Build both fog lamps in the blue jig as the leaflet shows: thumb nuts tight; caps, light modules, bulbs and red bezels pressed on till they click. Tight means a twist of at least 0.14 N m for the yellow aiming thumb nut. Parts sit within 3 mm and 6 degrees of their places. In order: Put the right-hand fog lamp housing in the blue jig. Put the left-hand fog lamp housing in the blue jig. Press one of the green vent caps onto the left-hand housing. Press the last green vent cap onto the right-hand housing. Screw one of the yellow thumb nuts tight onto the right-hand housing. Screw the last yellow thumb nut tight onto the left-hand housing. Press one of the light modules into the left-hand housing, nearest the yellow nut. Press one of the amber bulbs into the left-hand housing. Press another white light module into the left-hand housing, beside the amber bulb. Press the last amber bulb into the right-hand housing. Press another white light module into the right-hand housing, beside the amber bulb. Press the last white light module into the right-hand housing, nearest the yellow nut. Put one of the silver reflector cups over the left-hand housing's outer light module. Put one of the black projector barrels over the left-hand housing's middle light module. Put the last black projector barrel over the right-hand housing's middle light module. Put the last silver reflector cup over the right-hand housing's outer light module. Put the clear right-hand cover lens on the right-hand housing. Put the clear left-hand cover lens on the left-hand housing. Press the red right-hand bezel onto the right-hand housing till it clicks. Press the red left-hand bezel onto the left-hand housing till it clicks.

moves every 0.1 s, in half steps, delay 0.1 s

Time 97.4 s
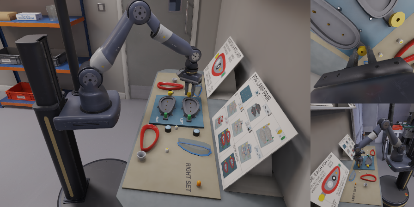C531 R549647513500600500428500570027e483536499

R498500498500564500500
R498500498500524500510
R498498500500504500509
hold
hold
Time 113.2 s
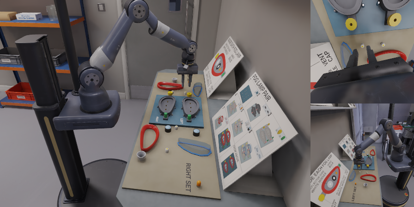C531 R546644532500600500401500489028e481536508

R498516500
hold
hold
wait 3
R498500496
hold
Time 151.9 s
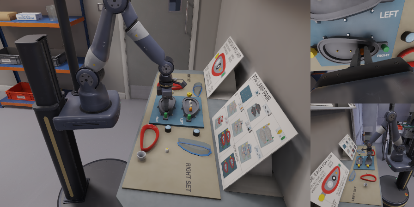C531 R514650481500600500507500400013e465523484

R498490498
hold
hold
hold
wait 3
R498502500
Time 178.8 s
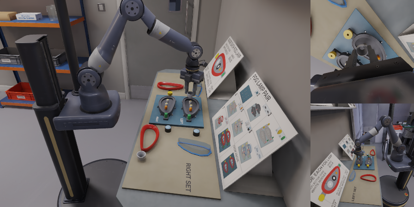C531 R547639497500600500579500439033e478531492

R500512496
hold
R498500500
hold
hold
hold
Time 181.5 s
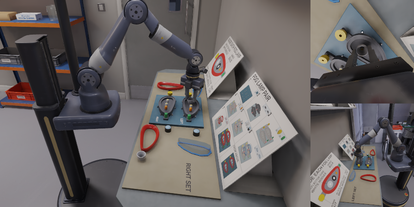C531 R548647496500600500579500439033e482534491

hold
R498500500500500500510
R498500498500500500509
R498500498
hold
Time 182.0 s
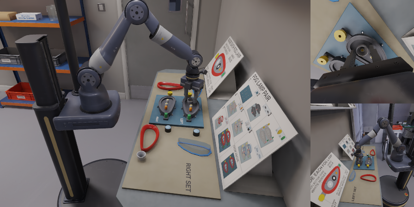C531 R548648496500600500579500439042e483535491

hold
hold
R498478500
R498460496
R497464475
R498480449
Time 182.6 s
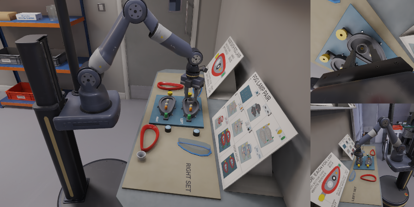C531 R548644495500600500579500439042e481533491

R498492415
R497498391
R496498375
R495498369
R495500369
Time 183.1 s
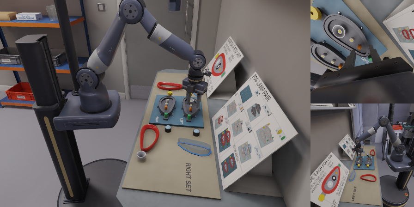C531 R547641472500600500579500439042e479532480

R495502373
R497514389
R498528417
R497532455
R498528486
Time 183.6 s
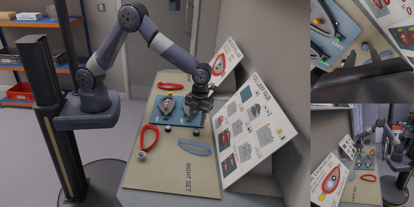C531 R547644441500600501579500439042e482537465

R498516500
hold
hold
hold
hold
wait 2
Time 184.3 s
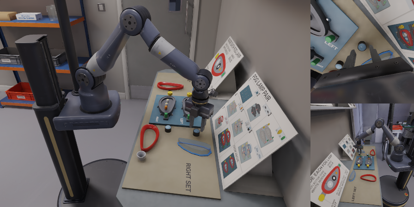C531 R547648439500600500579500439042e483539464

R500498502
hold
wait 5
R498510500
R498522502
R498526502
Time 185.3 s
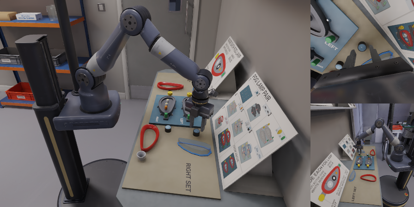C531 R547649439500600500579500439042e484540464

R498524502
R498514500
hold
hold
R498498500500500500478
hold
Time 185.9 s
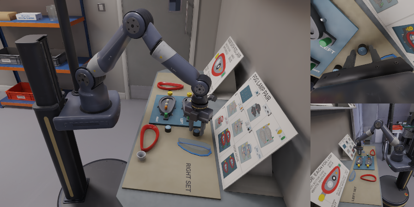C531 R547654439500600500579500439042e486542463

hold
hold
hold
hold
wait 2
R498476502
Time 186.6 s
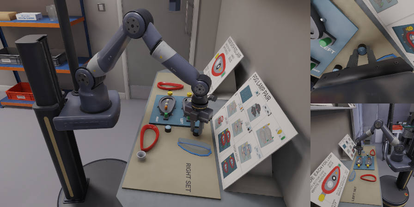C531 R547654439500600500579500439027e486542463

R499452508
R500434532
R499430564
R499448597
R498472619
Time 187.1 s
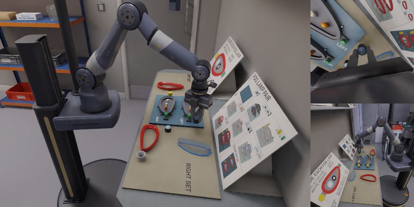C531 R547640449500600500579499439027e480535469

R499488629
R500496625
R499504611
R500508587
R500516550
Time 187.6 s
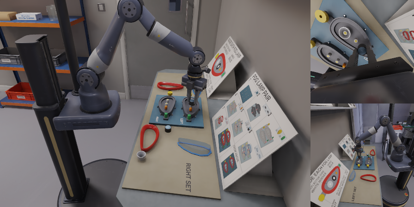C531 R547639481500600499579499439027e478531484

R498522520
R498514504
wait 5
R498500498
hold
hold
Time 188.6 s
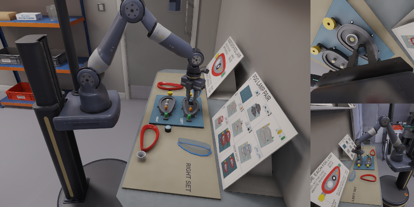C531 R547642485500600500579500439027e480532487

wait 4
R498502498
R498506498
R498510498
R498510500
R498512500
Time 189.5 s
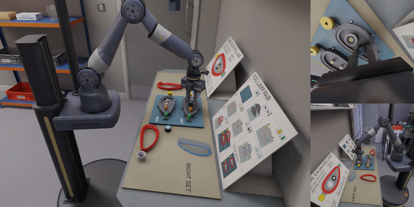C531 R547644485500600500579500439027e480533486

R498516500
R498516500
R498514500
hold
hold
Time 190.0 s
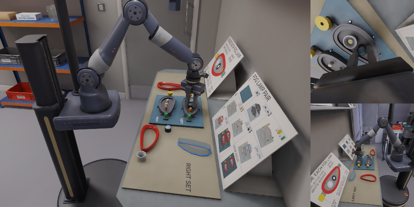C531 R547648485500600500579500439027e482534486

hold
R500500498500500500511
hold
hold
R498498500
hold
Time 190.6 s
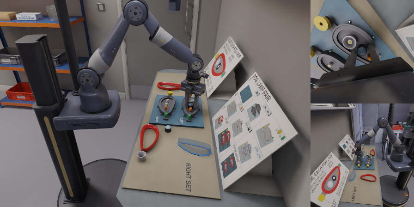C531 R547648485500600500579500439038e483535486

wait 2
R496476496
R489458487
R466462462
R445480435500500500506
R428490411
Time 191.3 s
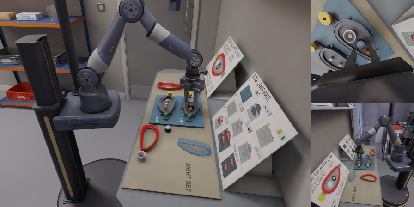C531 R544642482500600500579500439038e478531485

R417496398
R414498393
R415502397
R428514413
R445528433
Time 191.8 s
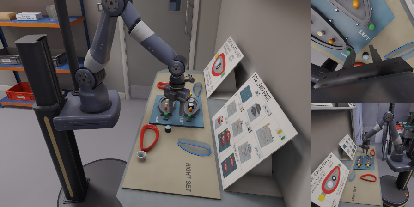C531 R523641455500600500579500439044e465524474

R470532462
R489528487
R496518500
hold
R500500500
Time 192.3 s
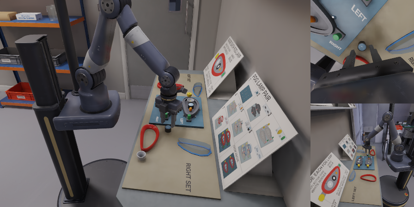C531 R515648446500600500579500439044e465525469

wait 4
R500498502
hold
R500500500
hold
hold
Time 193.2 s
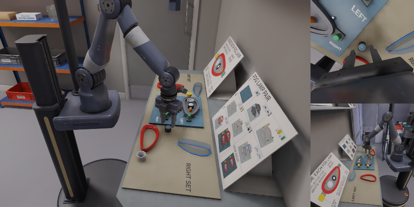C531 R515648446500600500579500439044e465525469

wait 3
R498510502
R498522502
R500526502
R500522500
R498514500
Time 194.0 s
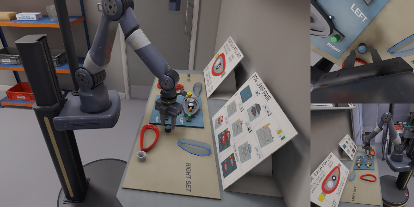C531 R515652446500600500579500439044e468527468

hold
hold
R500498500500500500476
hold
hold
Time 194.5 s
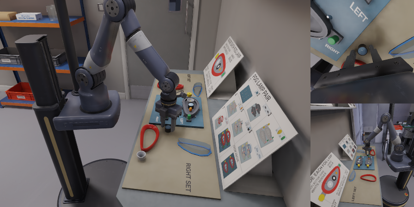C531 R515654446500600500579500439040e469528467

hold
hold
hold
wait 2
R498486500
R498470504
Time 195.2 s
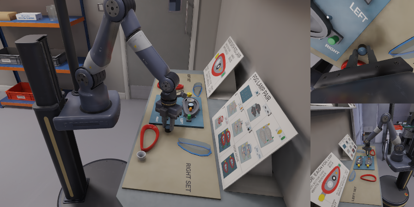C531 R515654446500600500579500439029e469528467

R498446516
R500432538
R499440576
R499458611
R499480627
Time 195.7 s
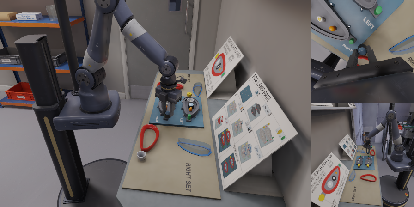C531 R515640458500600499579500439029e460521475

R501494631
R498504617
R499508595
R499516556
R499522524
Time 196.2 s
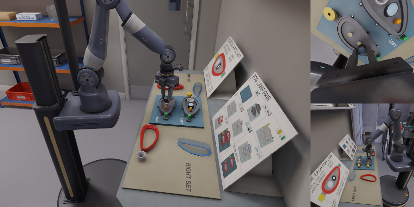C531 R515639488500600499579499439029e457519487

R499516506
R500506502
hold
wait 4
R498502498
R498506498
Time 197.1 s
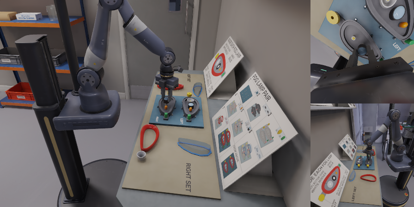C531 R515642490500600500579500439029e459520488

R500510498
R500512498
R498514500
R498516500
R498516500
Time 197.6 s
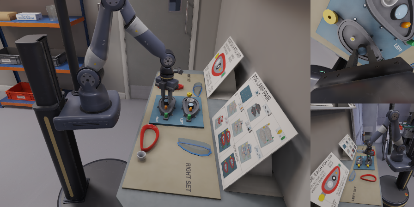C531 R515645490500600500579500439029e461521488

R500514498
R500508498
hold
R498500500
hold
R498500500500500500510
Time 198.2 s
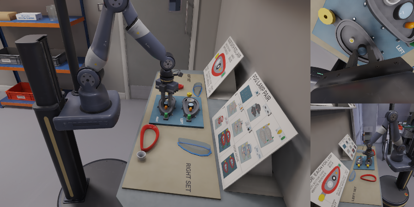C531 R516648490500600500579500439029e464522488

R498500500502500500509
hold
hold
hold
hold
R498478498
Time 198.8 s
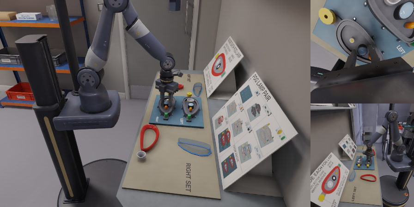C531 R515648490500600500579500439038e464522488

R498458496
R494462485
R488478466
R479490437
R472498412498500500511
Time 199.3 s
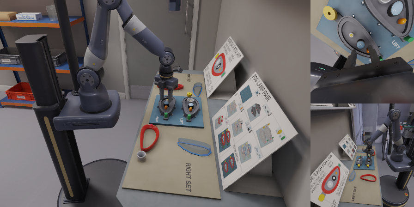C531 R514641486500600501579500439038e457520487

R464500391
R461500383
R458500378
R458500376
R460500377
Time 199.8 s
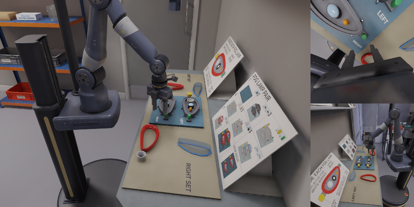C531 R505641458500600501579500439049e453519477

R460500377
R458500376
R460500379
R460500379
R461504385
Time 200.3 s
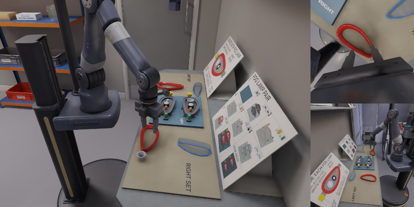C531 R494641425500600501579500439049e451521463

R469516404
R476530429
R489532460
R496528485
R500516498
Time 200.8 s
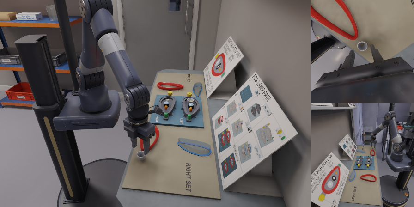C531 R487646403500600501579500439049e452526449

hold
hold
hold
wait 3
R501502506
R501504508
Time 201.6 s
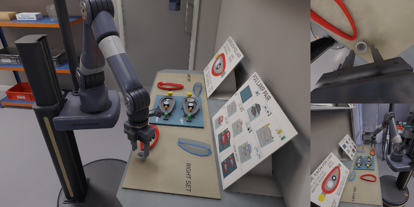C531 R487648402500600500579500439049e453527448

R501510506
R500518502
R500522502
R500518500
R500510500
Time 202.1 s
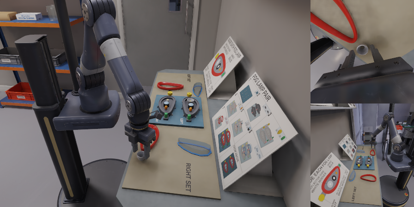C531 R487652403500600500579500439049e454529447

hold
hold
R498500502500500500476
hold
R500498500
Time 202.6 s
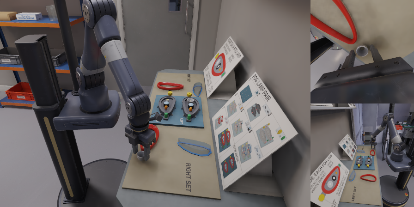C531 R487654403500600500579500439043e455529446

R500498500
hold
hold
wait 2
R500486502
R500470504
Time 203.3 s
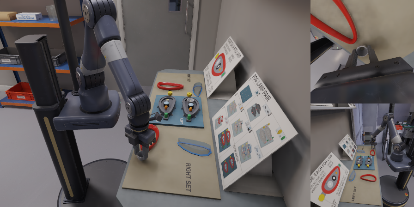C531 R487653403500600500579500439033e455529446

R504448517
R512432536
R524440573
R532458606
R538478623
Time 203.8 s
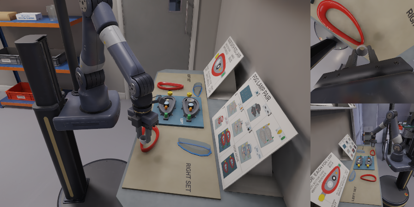C531 R491639415500600500579500439033e450522457

R540492623
R541500628
R539500629
R539500627
R542500626
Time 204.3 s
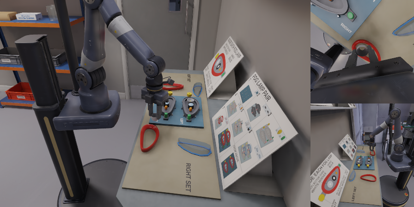C531 R502637449500600499579500439033e449518474

R541502628
R539500627
R539500627
R540502625
R535504611
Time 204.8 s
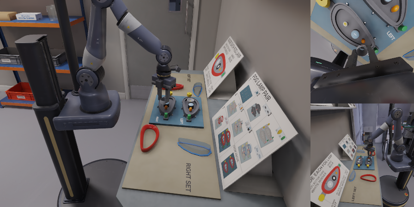C531 R512637483500600499579499439033e452518485

R528508588
R518516556
R509522525
R503516506
hold
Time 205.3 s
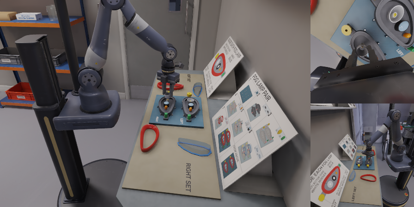C531 R518641500500600499579500439033e460521492

hold
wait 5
R498504498
R498510498
R500512498
R500512498
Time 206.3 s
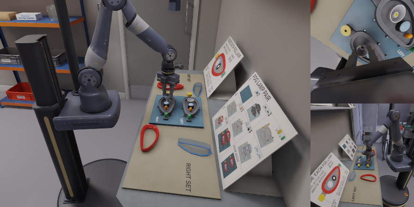C531 R518642500500600500579500439033e461521492

R500514498
R498516500
R498516500
R500514500
hold
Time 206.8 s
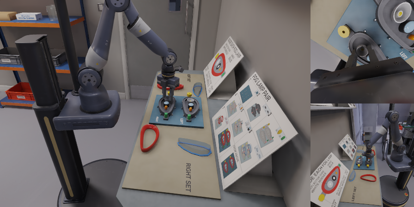C531 R518647500500600500579500439033e464523493

hold
hold
R498500498502500500510
R498500498502500500509
hold
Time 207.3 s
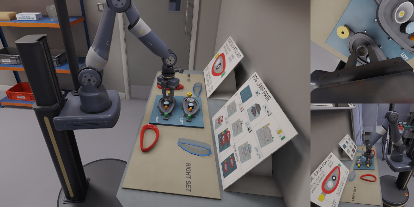C531 R518648500500600500579500439037e465523493

hold
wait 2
R500478500
R502460502
R514466516
R532480534500498500500
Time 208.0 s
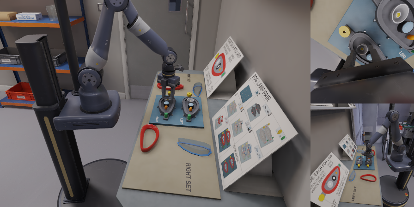C531 R518643500500600500579500439042e462522492

R558492555500490500500
R576498571500484500528
R585500582500478500500
R588498589500476500500
R590498589500476498500
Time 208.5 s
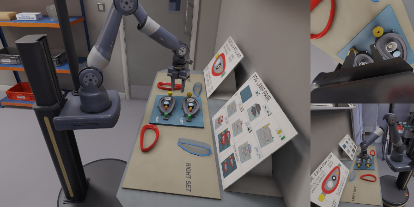C531 R535641516500600500585500448053e472528500

R591500587500474498500
R591500587502474498500
R587502585502478500500
R572514571502484498500
R552528552500492498500
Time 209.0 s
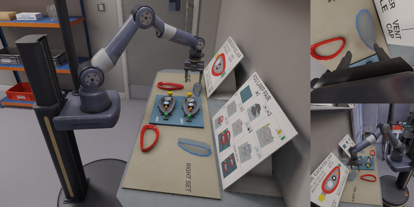C531 R560641541499600500595501469070e489546513

R529530528
R509526507
R500514498502500498500
hold
hold
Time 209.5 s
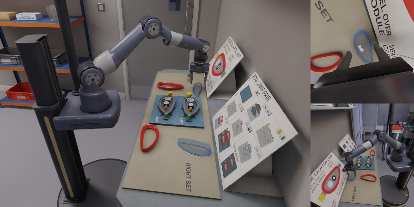C531 R567648548500600500596500472070e495556518

hold
hold
hold
R496498496
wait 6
R498508498
